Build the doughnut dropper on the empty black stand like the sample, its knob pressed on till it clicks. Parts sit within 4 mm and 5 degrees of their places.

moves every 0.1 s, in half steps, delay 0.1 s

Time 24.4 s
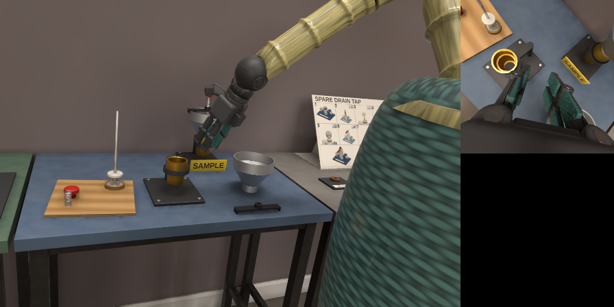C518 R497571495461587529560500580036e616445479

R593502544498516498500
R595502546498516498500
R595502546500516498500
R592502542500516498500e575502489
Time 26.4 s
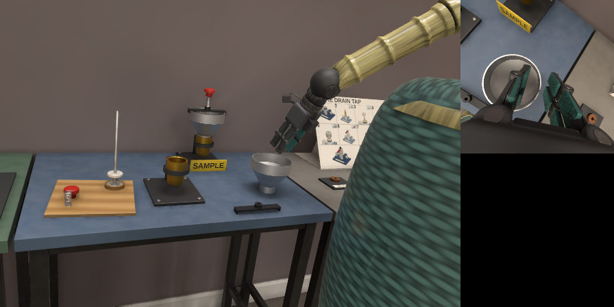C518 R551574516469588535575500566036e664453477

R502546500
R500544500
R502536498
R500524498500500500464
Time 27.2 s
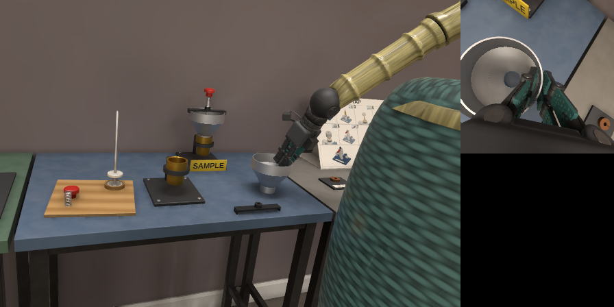C518 R552586517469589535575500566011e660457483

R498488498
R494474498
R476454493500498500500
R457440485500494500500
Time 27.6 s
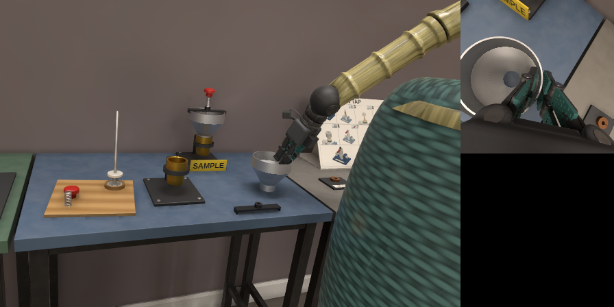C518 R551583516470589535575500566011e659454480

R433436480500492500500
R419436475500490502500
R412440473500486502500
R406444470500484502500
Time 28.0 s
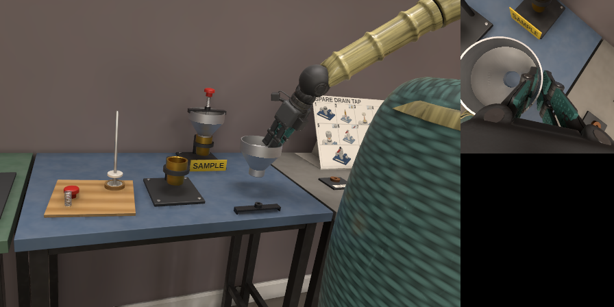C518 R536569511468589533571499571011e650448477

R402450470500484500500
R400458468500484500500
R396468468500484502500
R396476468498484502500
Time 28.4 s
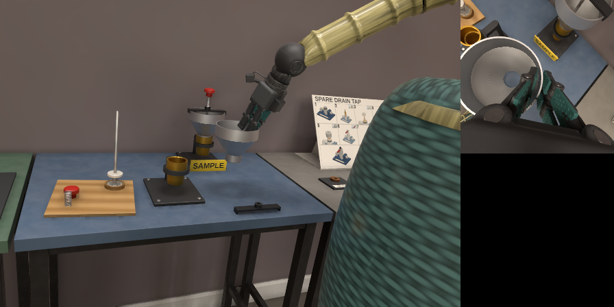C518 R514559504465589529562498579011e635446478

R394482467498484502500
R396486470500486502500
R402490470500488502500
R416496473500490502500
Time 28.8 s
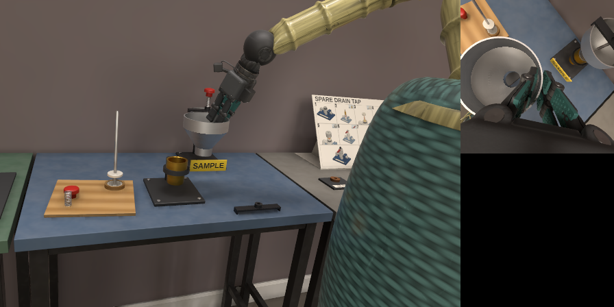C518 R491555497462589525552499585011e616447481

R439498482
R465498490500498502500
R484498495e486498497
R496498500
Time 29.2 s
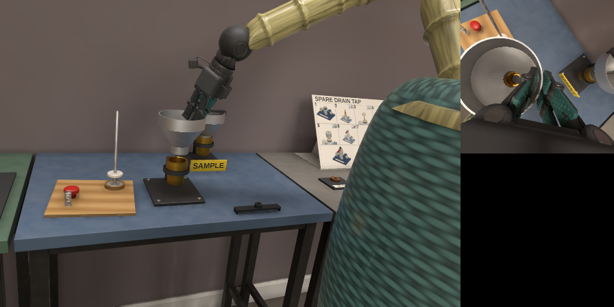C518 R479555493461589524549499587011e608447480

hold
hold
R498500494506500498500
R495500488512500493500
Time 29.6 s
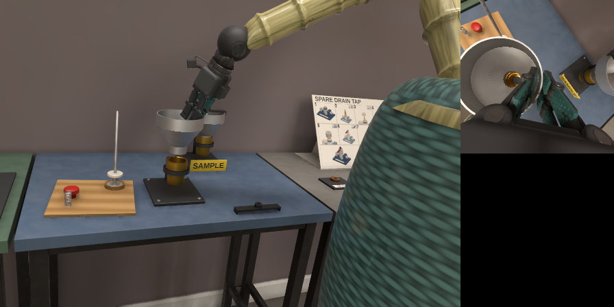C518 R479555493461589525549497587011e607446479

R491500483519500489500
R491500483523500487500
R493500486521500487500
R495502488515500491500
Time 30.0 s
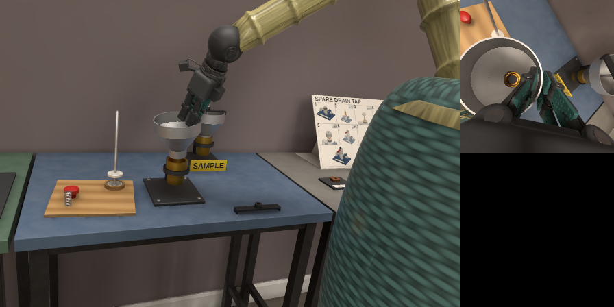C518 R477555490469587539548479585011e595439466

R496504494508500496500
R500504498502500498500
R500504498
R498504496
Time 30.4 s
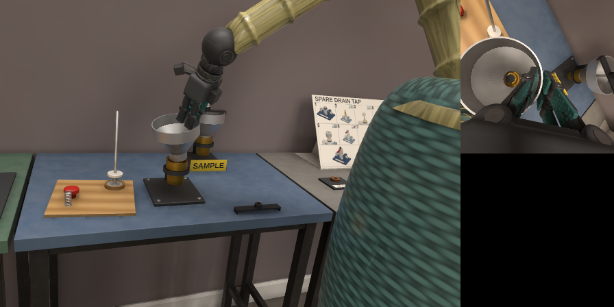C518 R477557489471586542547475584011e592438463

R498504494
R498502494
R498502496498500502500
R498504498496500504500
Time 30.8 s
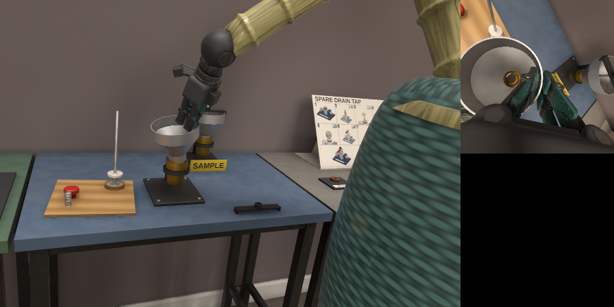C518 R476558488471586542548475584011e591439463

R502508502492500505500
R506510506488500507500
R507512512483500509500
R511514517479500511500
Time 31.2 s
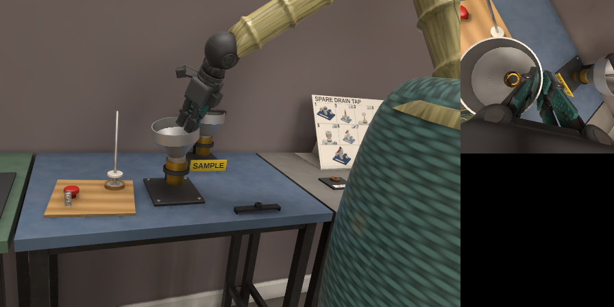C518 R477560490467588535549484586011e596442470

R511514519479500513500
R511512519481500511500
R507506510490500507500
hold
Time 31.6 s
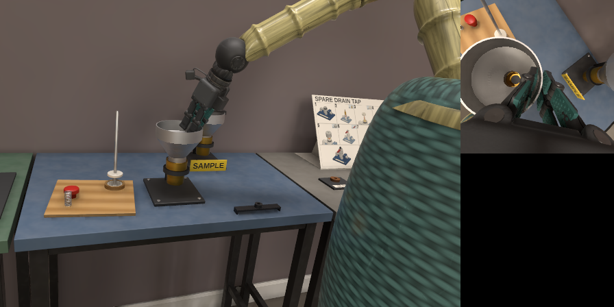C518 R479563493460589523549499587011e605449481

R500498498500500500500
hold
hold
R500504500
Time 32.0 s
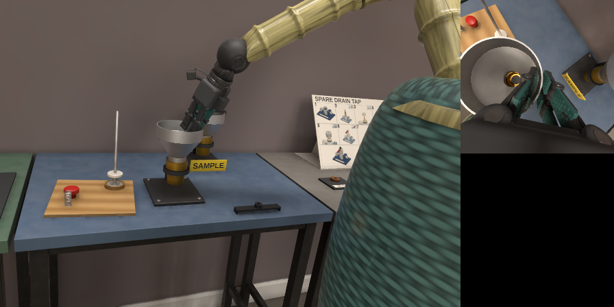C518 R479563493460589523549499587011e605449481

R498506498
R498508498
R500508498498500498500
R502506498
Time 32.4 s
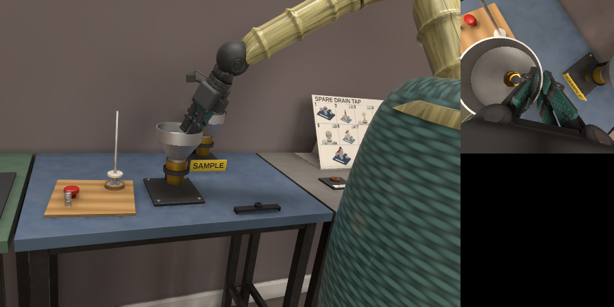C518 R479565493461589523549499587011e603449482

R500502500500500500523
R500502500
hold
hold
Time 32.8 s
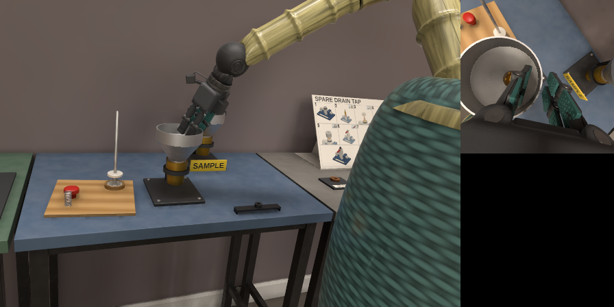C518 R479565493461589523549499587034e603449482

hold
hold
R500490498
R500476500
R500458500e520492493
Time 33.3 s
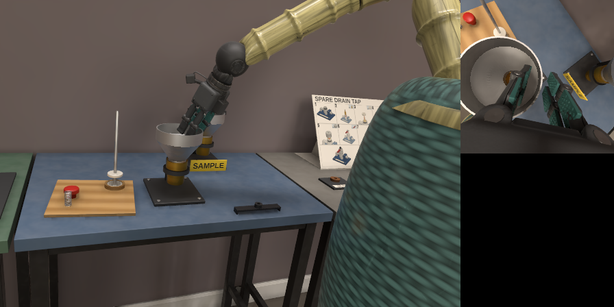C518 R479563493461589523549499587034e605449482

R498444498e524490493
R488440493500498500500e518492495
R477442489
R455448479500496502500
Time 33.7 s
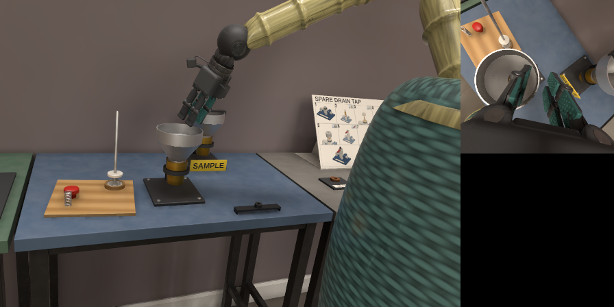C518 R478551492461589523548499587034e608447480

R434450468502494502503
R422468461502494502503
R416486457502492504500
R414506457502492504500
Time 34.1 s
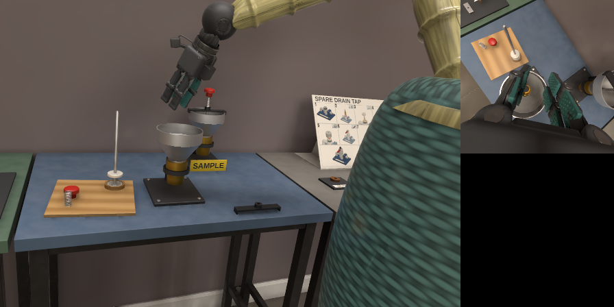C518 R463543485458588522545499589037e596447477

R416520459500492504500
R424528463500494504500e427512483
R440528470502496504500
R461520480
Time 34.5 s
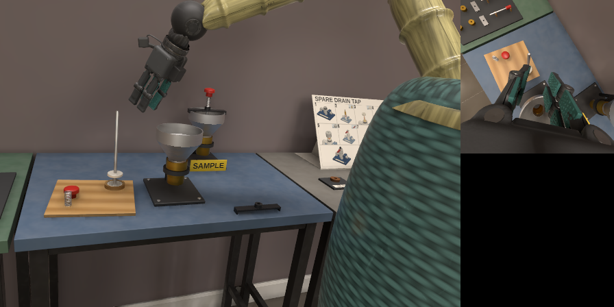C518 R446547476456588520540500592037e580450474

R477512489500498502500
R490506495
hold
hold
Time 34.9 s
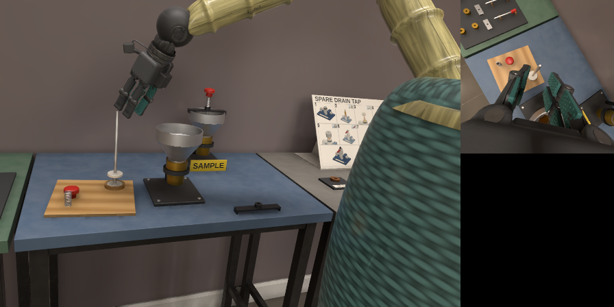C518 R441549474455587519539500592037e577451473

R500500500
hold
R496508502
R490516503
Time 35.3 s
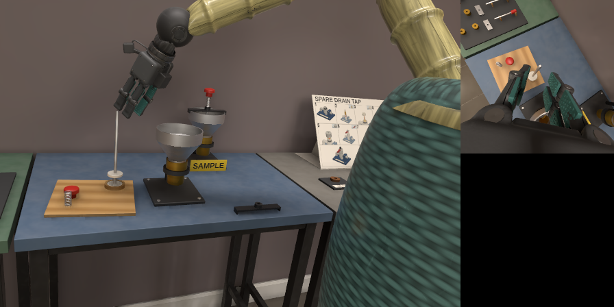C518 R441550474455587519539500592037e576451473

R480528507
R473536510
R471540510
R473538510
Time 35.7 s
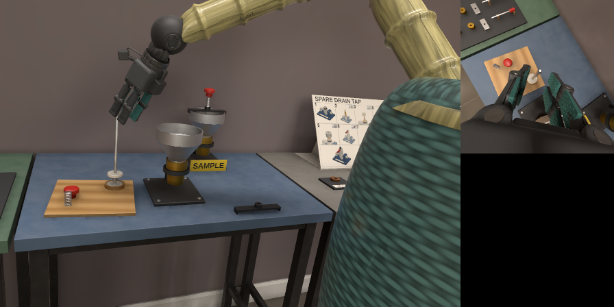C518 R437556476455587519539500592037e570456474

R479528509
R488520505500500500463
R494508502
R498504500
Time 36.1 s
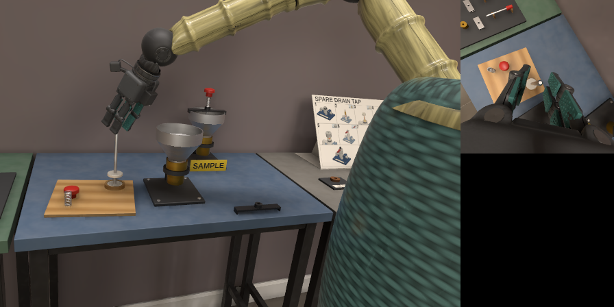C518 R432562477455587519539500592032e566459475

hold
R500500500
hold
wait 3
R500490500
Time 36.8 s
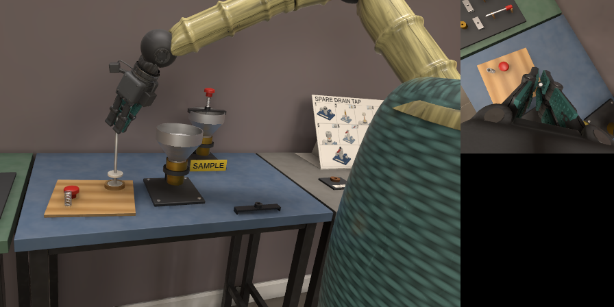C518 R432562477455587519539500592007e566459475

R500474500
R500446500
R502424498500502500500e525476489
R508408498
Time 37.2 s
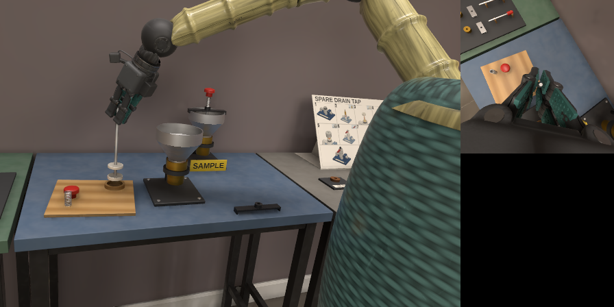C518 R433552478455587519540500592007e569456475

R514398501502504500500
R524396503500506500500
R532400502
R538402502500504502500
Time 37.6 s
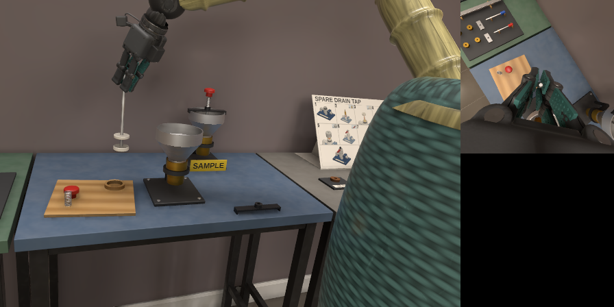C518 R438529478456587521542500591007e579450473

R546406503500506500500
R558416504500506500500e563468484
R570430504500506500500
R584456505
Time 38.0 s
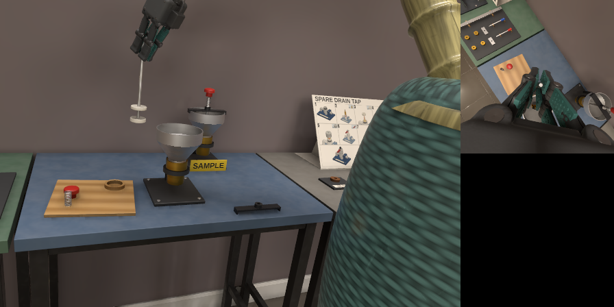C518 R450511479456587523546500589007e594443471

R592484508500504500500
R586512507500504498500
R574526505500504498500
R550526501
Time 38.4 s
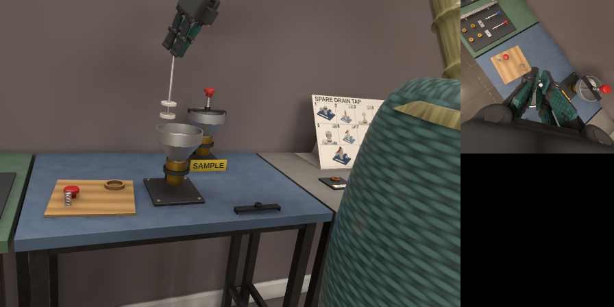C518 R469512480457587524549500587007e612441472

R530518502
R514508501
hold
hold
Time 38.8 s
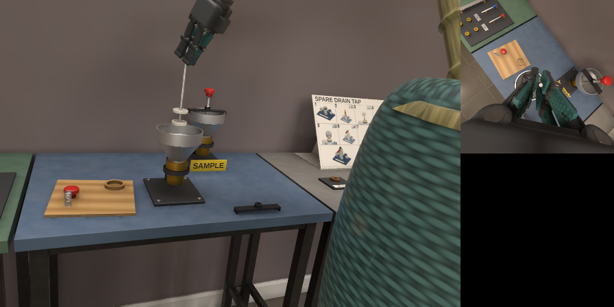C518 R473514481457587524549500587007e616441473

hold
R500510498
R500524498498500498500
R500546498
R500564498
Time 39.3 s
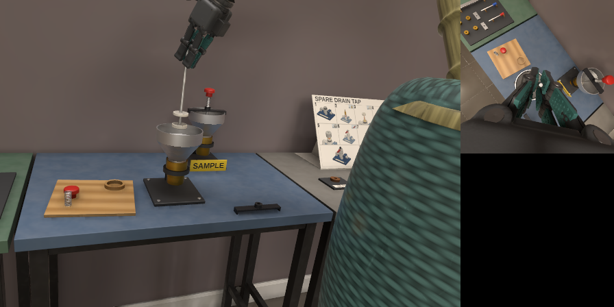C518 R473518481458588524549500587007e614442473

R500568498e482500501
R500566498
R500562498
R502558500
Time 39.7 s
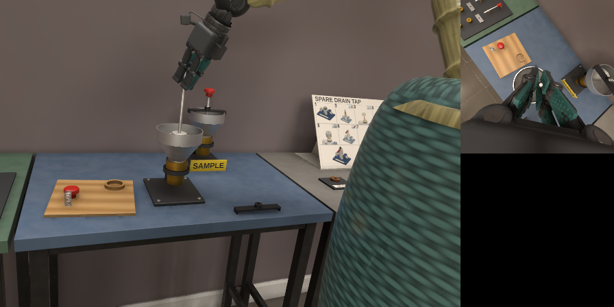C518 R473533480458588524549500587007e610442474

R502554500
R500552498
R500552498
R500552498
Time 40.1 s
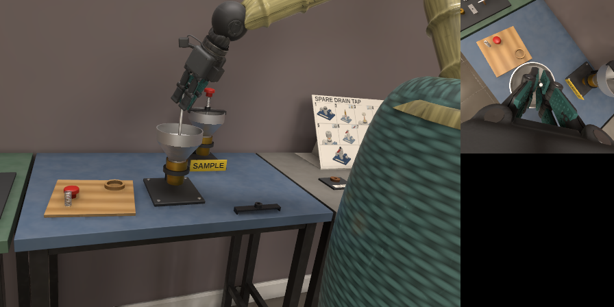C518 R473545481458588524549500587007e605444475

R500540498
R500528498
R502514500
R502506500
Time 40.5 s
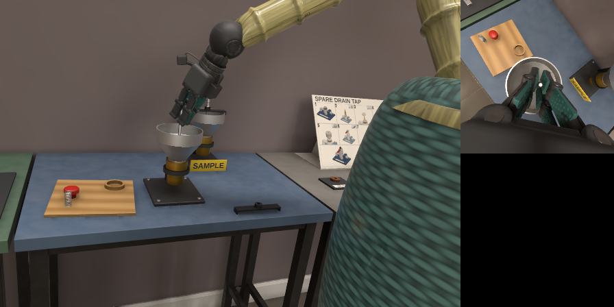C518 R473554480458588524549500587007e602444475

hold
hold
hold
R498502500500500500527
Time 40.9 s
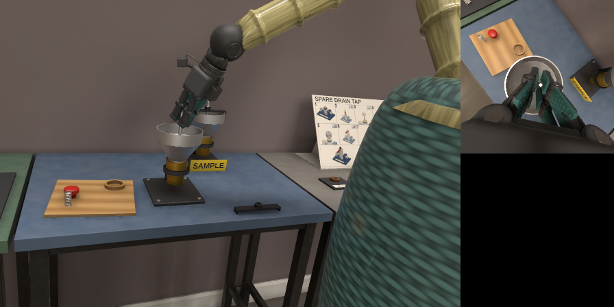C518 R473554480458588524549500587007e602444475

hold
hold
hold
hold
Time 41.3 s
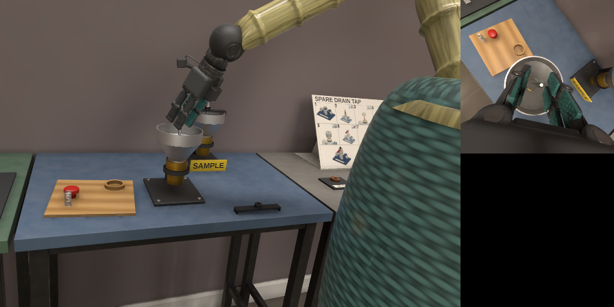C518 R473554481458588524549500587035e601444475

hold
R506488496
R512476493
R519458487
R525450485e543486487
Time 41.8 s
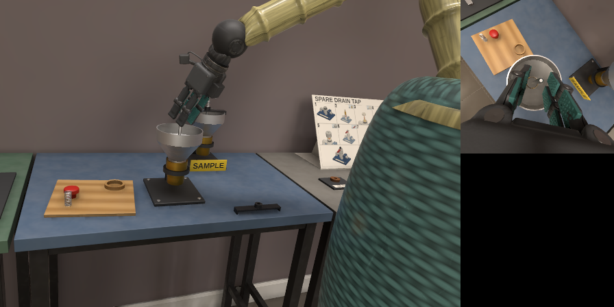C518 R476549479458587524549500587035e606443474

R535462484500494496500
R547482487500488492512
R565512490499482488500
R579534489499474484500
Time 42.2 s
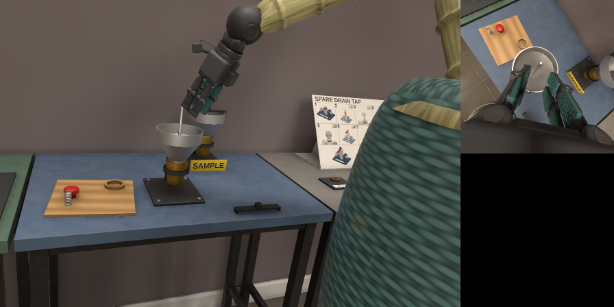C518 R486545476461590520542498591045e618444476

R579546489497470482500
R571552490497468482500
R563556492497468480500
R557556491497468480500
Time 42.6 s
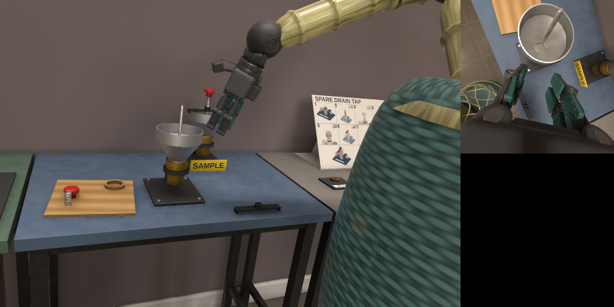C518 R503556474469594511518495598047e628453487

R553558491499468480500
R553560491499468480500
R551560491497468480500
R551560493497468480500
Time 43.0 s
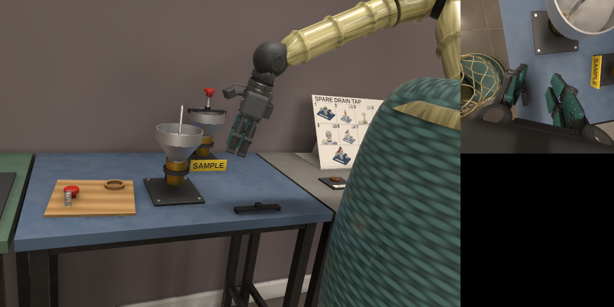C518 R514569473481598504493495600047e631461495

R553568493499468480500
R553572491499468480500
R551570491499472482500
R549566491499478486500
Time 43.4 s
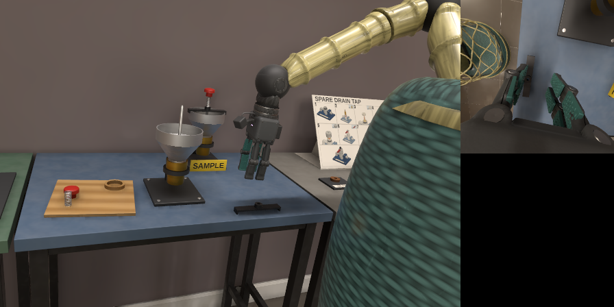C518 R526585471495600500469498595047e629468500

R534548494499486490500e489512511
R520528495500492494500
R508512496
R502502498
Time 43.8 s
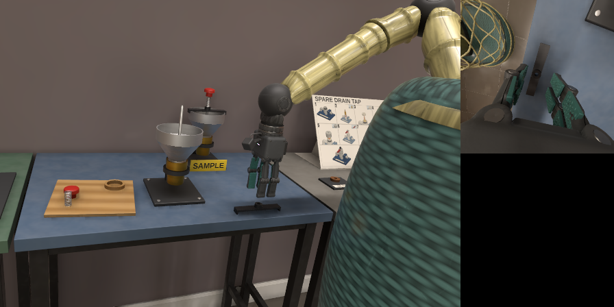C518 R531592470500600500462500592047e627470502

hold
hold
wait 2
R500506500
R502516500
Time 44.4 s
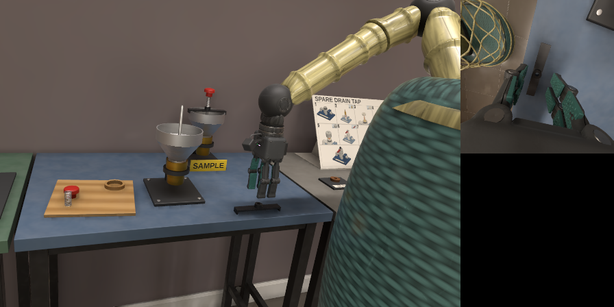C518 R531592470500600500462500592047e627470502

R502528500500498500500
R502540500
R500544500
R500540500
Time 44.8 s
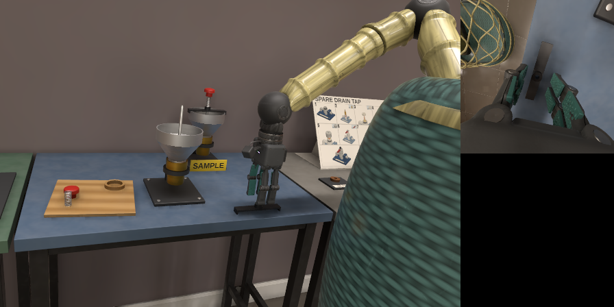C518 R532600471500600500461500592047e623473504

R500530498
R502518498500500500460
R502510500500500500460
R500504500500500500460
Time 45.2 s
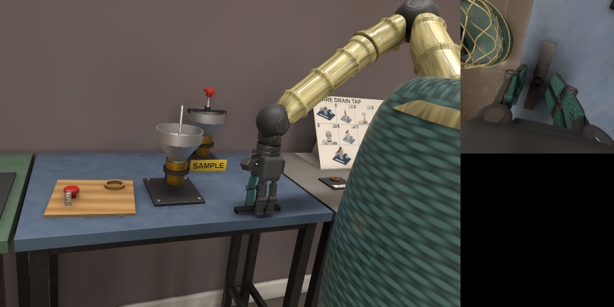C518 R532605470500600500461500592037e620475506

R500502498500500500474
hold
hold
hold
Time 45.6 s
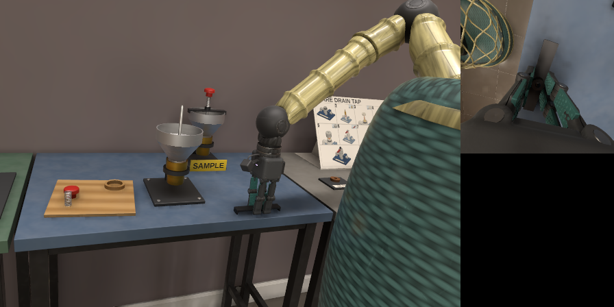C518 R532606471500600500461500592021e620475506

hold
R498490500
R496474500
R486448495
R473426490
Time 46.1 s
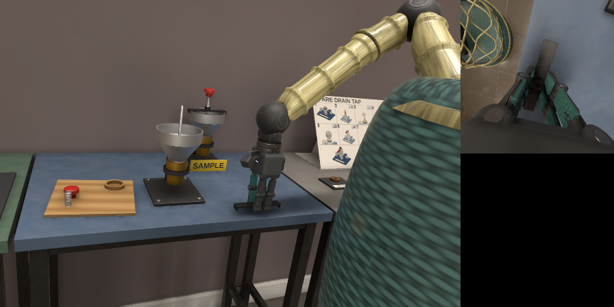C518 R531600470500600500461500592021e622472504

R457412487
R447410487
R443408486
R441408486
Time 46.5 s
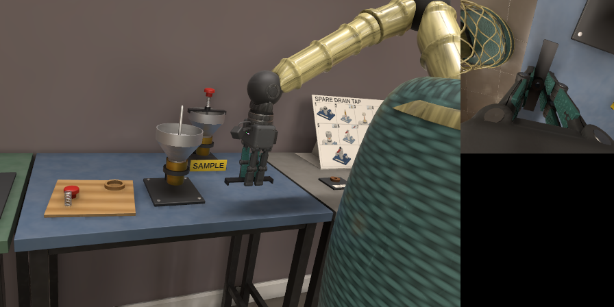C518 R520580467500600500461500592021e621465498

R436410492
R432414500
R429418510
R429420518500502500500
